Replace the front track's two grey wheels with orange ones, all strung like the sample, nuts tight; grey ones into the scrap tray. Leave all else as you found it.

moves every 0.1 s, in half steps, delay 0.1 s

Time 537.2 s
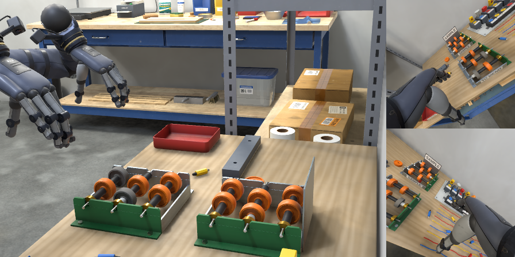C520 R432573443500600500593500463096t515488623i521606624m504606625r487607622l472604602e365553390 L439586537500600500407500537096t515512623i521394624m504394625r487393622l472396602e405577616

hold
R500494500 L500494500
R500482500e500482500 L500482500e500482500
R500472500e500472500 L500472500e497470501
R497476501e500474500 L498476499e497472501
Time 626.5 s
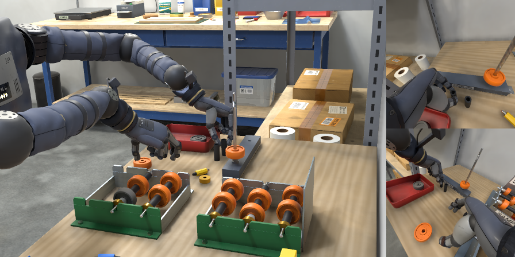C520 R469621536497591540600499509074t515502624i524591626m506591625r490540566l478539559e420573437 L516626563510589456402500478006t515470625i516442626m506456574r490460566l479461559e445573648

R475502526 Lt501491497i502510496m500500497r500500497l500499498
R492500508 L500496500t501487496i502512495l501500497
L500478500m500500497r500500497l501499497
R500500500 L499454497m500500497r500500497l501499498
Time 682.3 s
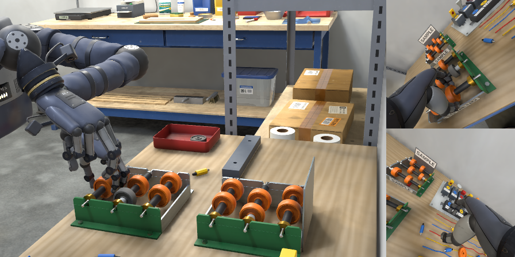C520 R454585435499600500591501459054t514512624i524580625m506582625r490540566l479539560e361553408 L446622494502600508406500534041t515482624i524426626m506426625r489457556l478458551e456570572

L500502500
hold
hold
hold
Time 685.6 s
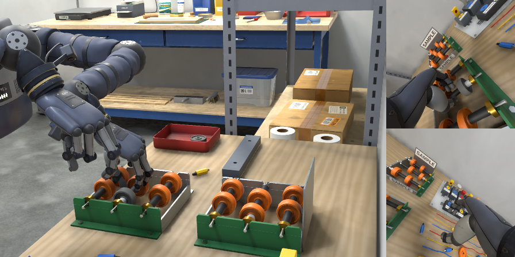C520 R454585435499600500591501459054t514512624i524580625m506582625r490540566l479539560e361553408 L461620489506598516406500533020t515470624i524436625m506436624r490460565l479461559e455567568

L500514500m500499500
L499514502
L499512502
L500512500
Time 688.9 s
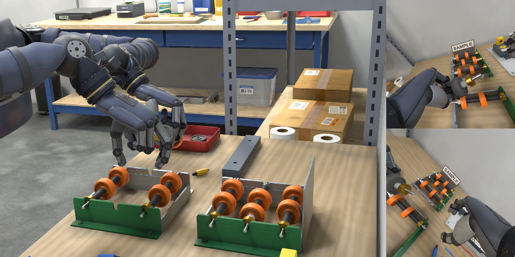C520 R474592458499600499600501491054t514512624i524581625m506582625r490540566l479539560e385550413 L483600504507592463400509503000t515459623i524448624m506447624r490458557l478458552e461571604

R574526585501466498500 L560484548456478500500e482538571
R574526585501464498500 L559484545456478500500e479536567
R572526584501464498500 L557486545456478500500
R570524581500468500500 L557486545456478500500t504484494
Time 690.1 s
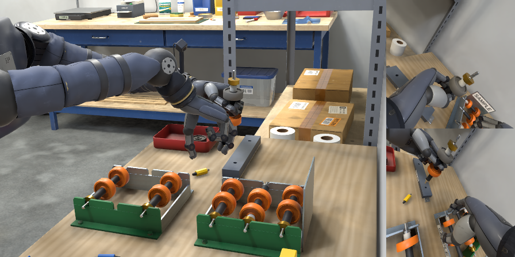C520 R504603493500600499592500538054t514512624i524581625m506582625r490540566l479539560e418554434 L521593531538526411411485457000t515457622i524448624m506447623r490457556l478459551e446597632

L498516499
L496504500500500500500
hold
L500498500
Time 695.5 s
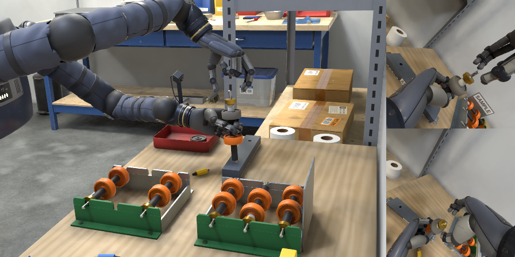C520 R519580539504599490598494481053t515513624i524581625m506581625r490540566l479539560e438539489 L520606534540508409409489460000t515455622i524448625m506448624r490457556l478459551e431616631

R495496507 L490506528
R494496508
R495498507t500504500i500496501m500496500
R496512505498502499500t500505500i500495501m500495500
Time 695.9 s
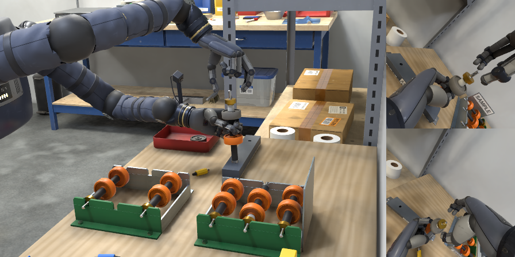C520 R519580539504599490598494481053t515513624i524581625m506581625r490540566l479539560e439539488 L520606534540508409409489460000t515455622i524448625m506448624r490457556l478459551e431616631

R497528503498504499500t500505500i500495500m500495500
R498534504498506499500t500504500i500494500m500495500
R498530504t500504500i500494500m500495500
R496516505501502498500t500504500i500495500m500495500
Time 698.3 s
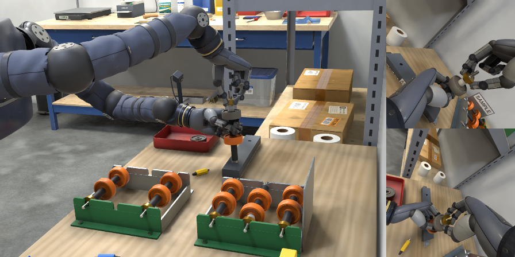C520 R520589537504599490580503561012t517530623i526564627m506550622r491540559l479540553e439551476 L520606534540508409409489460000t515455622i524448625m506448624r490457556l478459551e431616631

R489496510495432507500e507500540
R489496510497458503500e504500530
Rt503525491i492473490m500489496r500501499l500501499e500498509
L490506528
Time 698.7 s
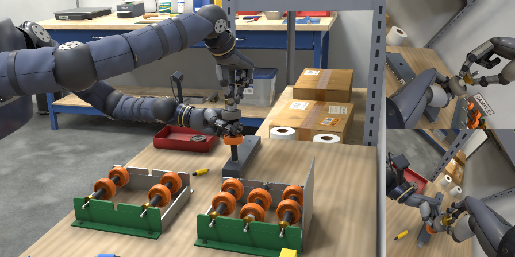C520 R521589538506599491549505587011t510532622i528562626m505554623r490541557l479541552e440552482 L520606534540508409409489460000t515455622i524448625m506448624r490457556l478459551e431616631

Rt507525491r500502499
Rt505519493i494480492m499491496
R487496505497500503500t501507498i498493498m499498499r500499500
R487494505t499500500i500501500m500502500
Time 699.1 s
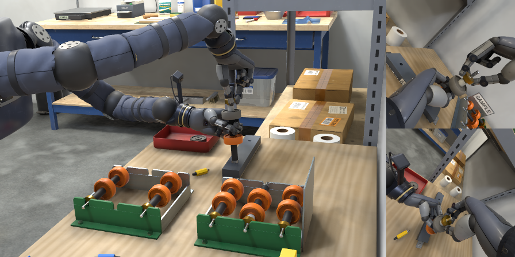C520 R521588538506599491549505587012t512531623i527563627m506553624r490543556l478542551e440552482 L520606534540508409409489460000t515455622i524448625m506448624r490457556l478459551e431616631

Rt499498500i500502500m500503500
R491496505t499497500i500502500m501503500e498492499
R508496497497504501500t499496500i499502499m500503500e498486514
R522494485498508499500t502490501i498509498m501515500r500499502l501498503
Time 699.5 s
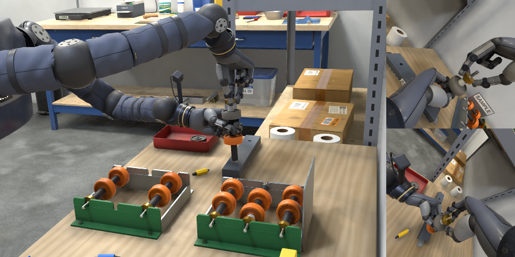C520 R521588537505599490549506587019t511529623i528568628m506557625r490541556l478542551e440551483 L520606534540508409409489459000t515455622i524448625m506448624r490457556l478459551e431616631

R512494468498510499500t503493501i497506497m500515500r500499506l501498505
R490494467498508499500t503497501i497503499m500510501r500499505l500499504
R470496498499508497500i498499500
R455500537501508498500t501500500i499498500r500500502l500500502
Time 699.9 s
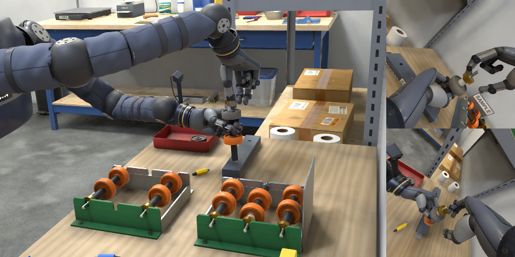C520 R523587530505599490555506584036t514522624i525574625m507572625r490540561l478540555e440550480 L520606534540508409409489459000t515455622i524448625m506448624r490457556l478459551e431616631

R441502551500508500500t501500500i500497500m500499500r500500502e493490462
R430504555499506502500r500500502
R478500551497506501500i501490499r500500502l500500502
R536498553500508500500i500497499m500490497r500500502
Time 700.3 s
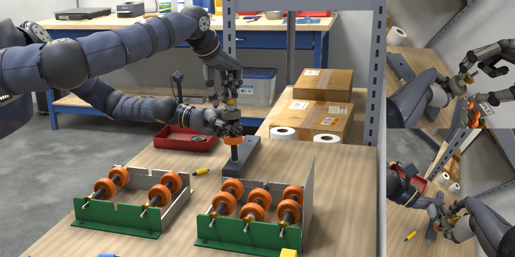C520 R513589539505599490560505580038t515522624i524572625m506577627r490540564l478539557e438548471 L520606534540508409409489459000t515455622i524448625m506448624r490457556l478459551e431616631

R547498527500508500500i499500500r500500502
R530494491498508499500i500501501m500499500l501500501
R533490475499508497500m500501501
R536492477499508497500t495507499
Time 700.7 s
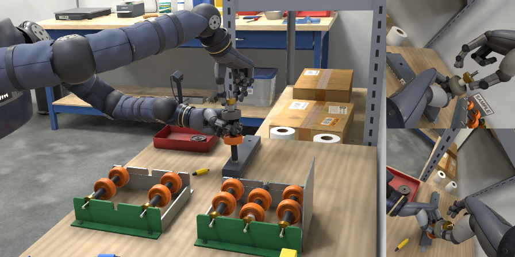C520 R522588540504599490565505576039t519517625i524571626m506570625r490540566l479539559e440549483 L520606534540508409409489459000t515455622i524448625m506448624r490457556l478459551e431616630

R504494465499506497500t496508499
R466490448499506497500t499502500
R453492473501508498500t501499501
R457498529501508498500
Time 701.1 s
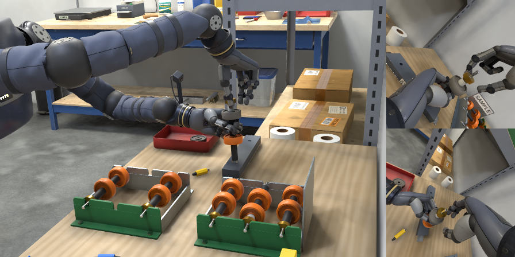C520 R522587530505599490569504572033t514523624i524571626m506571625r490540566l479539559e439549476 L520606534540508409409489459000t515455622i524448625m506448624r490457556l478459551e431616631

R455504559498508499500t501499500
R438506567499506502500
R473502562499506502500i502491499
R535498550500506500500i500496499m501490498
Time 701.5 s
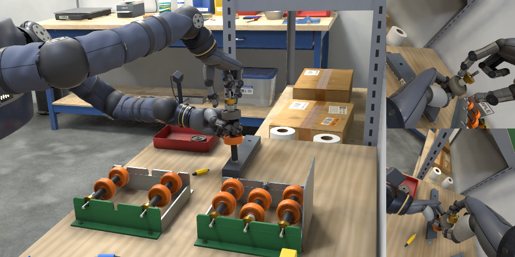C520 R514589539505599490574503567039t515522625i524573626m506579627r490540566l479539559e438547471 L520606534540508409409489460000t516455622i524448625m506448624r490457556l478459551e431616631

R551496522500506500500
R529496489498508499500i500501500m500499500
R524492469499508497500t498505499i500501500
R532492466499508497500t495507499
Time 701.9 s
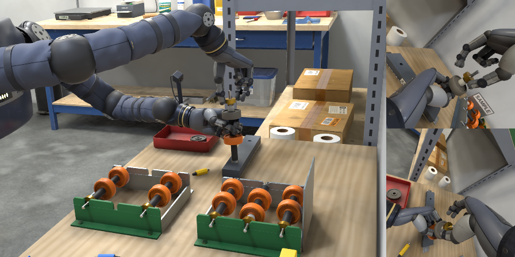C520 R522588540504599490578503563040t519516625i524571625m506571625r490540566l479539559e440548481 L520606534540508409409489460000t516455622i524448625m506448624r490457556l478459551e431616630

R505492463499508497500t495509499e496490470
R459492454499508497500t498504500e483486410
R445494480499508497500t500499500e482486427
R460500533500508500500t501498500
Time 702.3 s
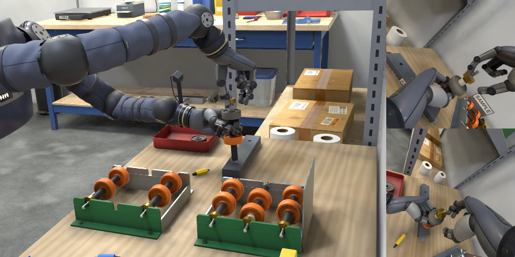C520 R520587530505599490582502557032t514524624i524571625m506571626r490540566l479539559e438547473 L520606534540508409409489460000t516455622i524448625m506448624r490457556l478459551e431616631

R464504567500508500500
R451506577500506500500
R485502563498504499500i502491499
R542498544500506500500m501491498
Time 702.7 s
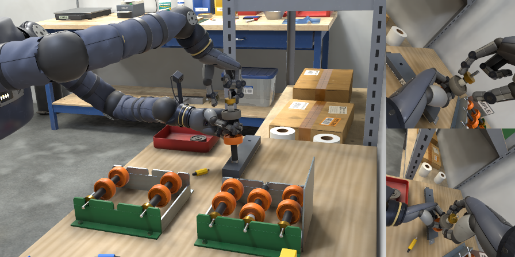C520 R514588540505599490585501552038t515522624i523573625m506578627r490540566l479539559e438545471 L520606534540508409409489460000t516455622i524448625m506448624r490457556l478459551e431616631

R553494512500508500500i500499500
R525496483500508500500
R518492464499508497500t498505500i500501500
R526492461499508497500t495507499m500501500
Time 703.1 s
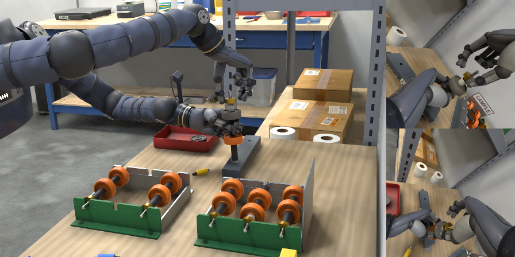C520 R522588540504599490588501547040t520516625i524571625m506571625r490540566l479539559e439546481 L520606534540508409409489460000t516455622i524448625m506448624r490457556l478459551e431616631

R496492459499508497500t494510499e493488460
R448494460498508499500e479478414
R443494490499508497500t500501500e484482443
R467500540501508498500t501498500e501492507 L490506528
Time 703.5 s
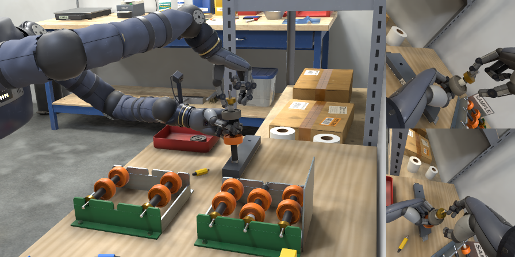C520 R519587530504599490591500541032t514524624i524571625m506572625r490540566l479539559e437544471 L520606534540508409409489460000t516455622i524448625m506448624r490457556l478459551e431616631

R475506572500508500500
R460506581499506502500
R461504555i501493500
R475500526m501491498
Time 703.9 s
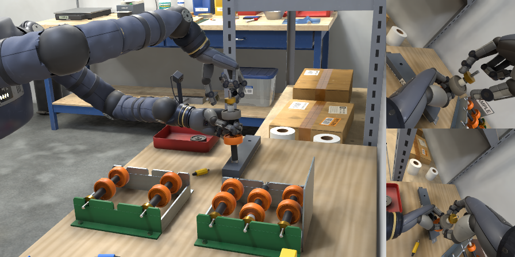C520 R514588541504599490594500535039t515522624i524573625m506580627r490540566l479539559e438542474 L520606534540508408409489460000t516455622i524448625m506448624r490457556l478459551e431616631

Rm501490498
Rm500490498
Rm499490498
hold
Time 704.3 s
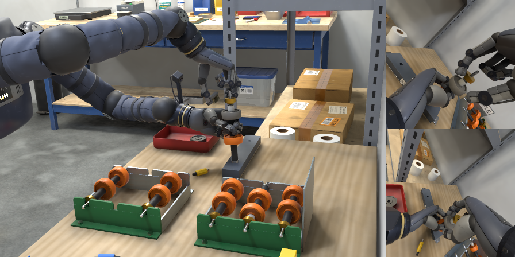C520 R512589543504599490593500536035t515522624i523571626m507574626r490540566l479539559e438542475 L520606534540508409409489460000t516455622i524448625m506448624r490457556l478459551e431616631

Rm499492498
hold
hold
Rm499495498
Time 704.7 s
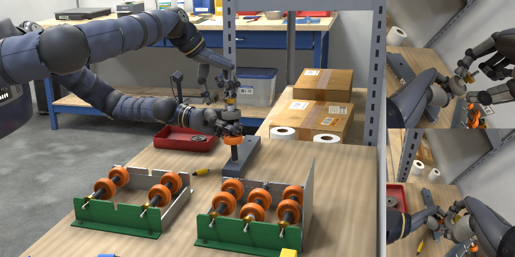C520 R512589543504599490593500536033t515522624i523571626m507570625r490540566l479539559e438542475 L520606534540508409409489460000t516455622i524448625m506448624r490457556l478459551e431616631

hold
R507494505m499496498
R544494510499504497500
R570492509m499498499
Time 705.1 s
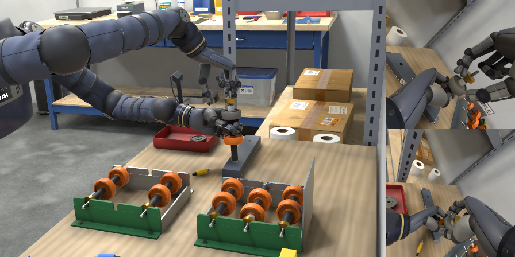C520 R514589543504599490593500536032t515522624i523571626m506567624r490540566l479539559e438542476 L520606534540508409409489460000t516455622i524448625m506448624r490457556l478459551e431616631

R547492488498504499500m499502500
R514492469m500504501
R514490458499502497500t497505500m501505502
R516490459499504497500t494507500e495494481
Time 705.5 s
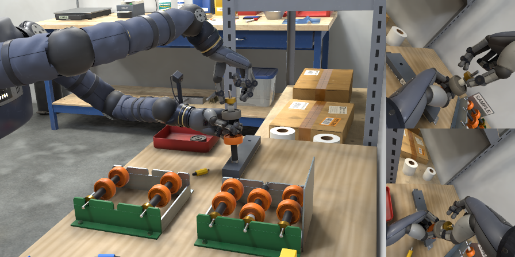C520 R523588539504599490594500534039t520516625i523571626m506569624r490540566l479539559e439545482 L520606534540508409409489460000t516455622i524447625m506448624r490457556l478459551e431616630

R480492461t494509499e488484447
R440494472498502499500t498504499
R449498511t501500500
R476502555500502500500t502498500
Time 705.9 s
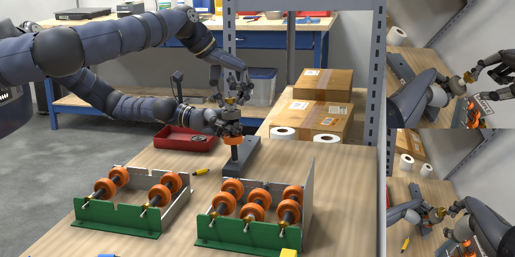C520 R517587530504599490595499531032t513524624i523571626m506571625r490540566l479539559e437542471 L520606534540508409409489459000t516455622i524447625m506448624r490457556l478459551e431616631

R478504575500504500500
R473506582
R514500552497500501500i501493499
R555494520m500492498
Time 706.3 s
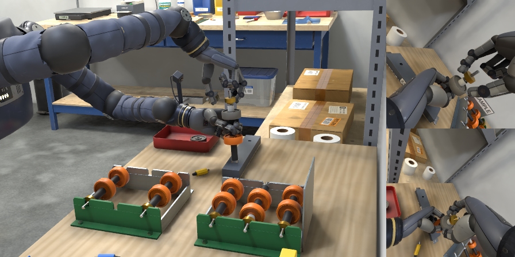C520 R515588542504599490596499529036t515522624i524572626m506576626r490540566l479539559e438542476 L520606534540508409409489460000t516455622i524447625m506448624r490457556l478459551e431616631

R542492490500502500500i500500499m500497499e504504526
R511494470501504498500i500501500m500499500e499494482
R512492457t496505499m500501500
R513492455499502497500t492507499
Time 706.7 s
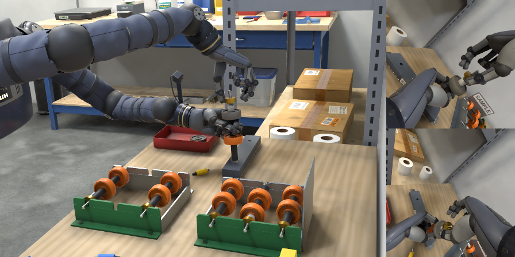C520 R523587539504599490596499527040t521516625i524571625m506571625r490540566l479539559e439543483 L520606534540508409409489460000t516455622i525447625m506448624r490457556l478459551e431616631

R476494461498502499500t493511499
R436496476498502499500t498505500
R450496515499504497500t501500500
R480500557500504500500t502498500
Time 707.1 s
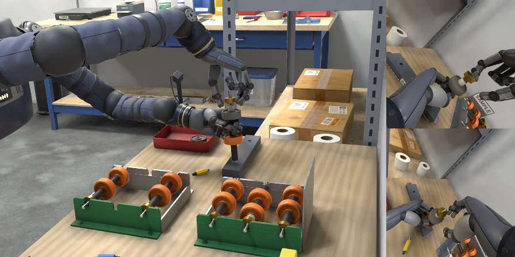C520 R517587530505599490597498525032t513524624i524572625m506572625r490540566l479539559e437542471 L520606534540508409409489460000t516455622i524447625m506448624r490457556l478459551e431616631

R482506577e509494545
R476506579499500502500
R516498548i501494499
R556496516500502500500i500498500m501493499
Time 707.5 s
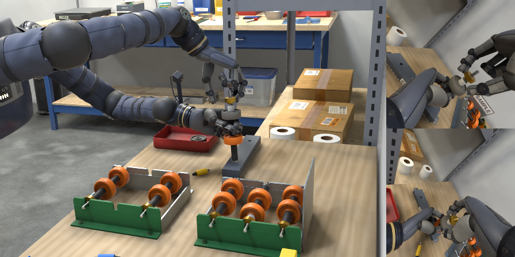C520 R516588543504599490597499523036t515523624i524572625m506575626r490540566l479539559e438541478 L520606534540508409409489460000t516455622i525447625m506448624r490457556l478459551e431616631

R541494485
R509492469499502497500m500499500
R508490456499504497500t496504500
R510490452499504497500t492506500m500501500
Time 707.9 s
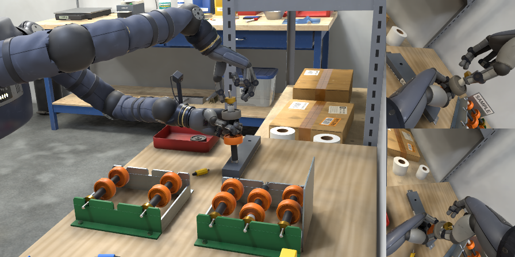C520 R523587539504599490598499521040t522516625i524571626m507571625r490540566l479539559e439543483 L520606534540508409409489460000t516455622i525447625m506448624r490457556l478459551e431616631

R474494460t492511499e487484440
R436498481498502499500t497505499
R451496518498504499500t501500500
R481500557
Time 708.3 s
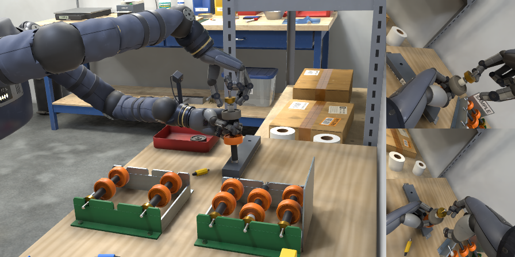C520 R517587531505599490598497519032t513524624i524571626m507572625r490540566l479539559e437541472 L520606534540508409409489459000t516455622i525447625m506448624r490457556l478459551e431616631

R486504577498502499500
R481506579500500500500t501499500
R519498547
R556494511500502500500m500493499e514530558
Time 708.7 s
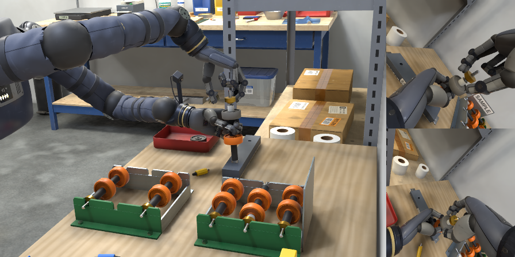C520 R516588543505599490598497517036t515523624i524571626m507575626r490540566l479539559e438541479 L520606534540508409409489460000t516455622i525447625m506448624r490457556l478459551e431616631

R540494483500504500500m500498500
R505494467
R505492454499504497500
R511492455499510497500t492506499
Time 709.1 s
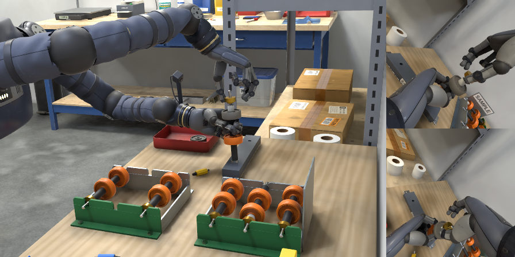C520 R523587539504599491599498515040t522516625i524571626m507571625r490540566l479539559e439544484 L520606534540508409409489460000t516455622i525447625m506448624r490457556l478459551e431616631

R488494473500528496500t491511499
R461498500500546496500t497507499
R468498528501554494500t501501500
R489498541501552494500t502498500e507508569
